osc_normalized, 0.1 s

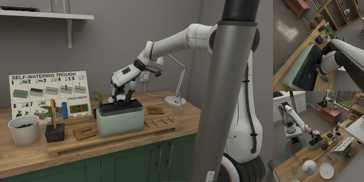R 517 338 199, 24 8 -97, -35 94 0, 13, tips 21 42 177, 21 89 179, 9 64 89, -14 60 80, -31 59 73. Base. Camera -339 318 579, 93 -6 -35, -5 -100 5

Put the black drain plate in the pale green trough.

[-0.004, 0.001, -0.029, 0.017, 0.008, -0.007, 1.00, 0.000, 0.000, 0.000, 0.000, 0.000, 0.000, 0.000, 0.000, 0.000, 0.000, 0.000, 0.000, 0.000, 0.000, 0.000, 0.000, 0.000, 0.000]
